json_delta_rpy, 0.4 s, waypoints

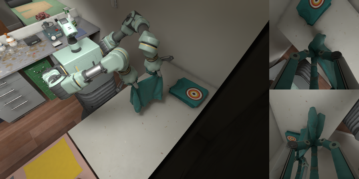R 508 84 313, -1 33 -94, -97 23 9, 2, tips 0 -10 143, 7 5 142, -7 5 143. L 540 222 315, -2 28 -96, 97 -22 -8, 0, tips 0 12 144, 4 -4 141, -6 -4 143. Base. Camera 896 -237 901, -48 39 -78, 69 72 -6

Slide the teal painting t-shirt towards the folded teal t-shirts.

{"right": {"position": {"x": -0.4, "y": -5.4, "z": 0.4}, "rotation": {"roll": 0.2, "pitch": 0.0, "yaw": 0.0}, "grip": 0.16, "thumb": {"thumb_x": 0.0, "thumb_y": 22.7, "thumb_z": -15.1}, "index": {"index_x": -27.1, "index_y": -16.1, "index_z": -24.0}, "middle": {"middle_x": 26.9, "middle_y": -16.1, "middle_z": -25.0}}, "left": {"position": {"x": -0.2, "y": -4.9, "z": 1.1}, "rotation": {"roll": 0.3, "pitch": 0.0, "yaw": 0.0}, "grip": 0.17, "thumb": {"thumb_x": 0.0, "thumb_y": -23.3, "thumb_z": -16.0}, "index": {"index_x": -24.9, "index_y": 15.9, "index_z": -23.3}, "middle": {"middle_x": 28.1, "middle_y": 15.8, "middle_z": -25.3}}, "base": {"forward": 1.4, "left": 22.3, "turn_left": 1.4}}
